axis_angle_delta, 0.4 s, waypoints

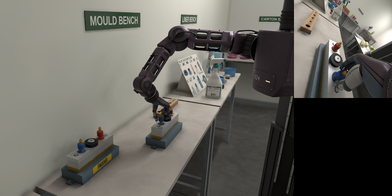R 439 -238 120, -2 3 -100, -96 -29 1, 32, tips 13 17 105, 20 61 105, 5 62 106, -8 34 55, -18 33 50. Base. Camera 703 755 559, -19 -93 -32, -98 19 0

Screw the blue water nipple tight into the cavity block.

position: 0.0 -0.1 0.1; rotation: -0.09 -0.10 -0.99 2.5; gripper: 1.9; thumb: 0.0 0.9 -0.1; index: 0.0 -0.6 0.0; middle: 0.0 -0.7 -0.1; ring: 0.0 0.0 -0.1; little: 0.0 0.0 -0.1
base: 0.0 0.0 0.0
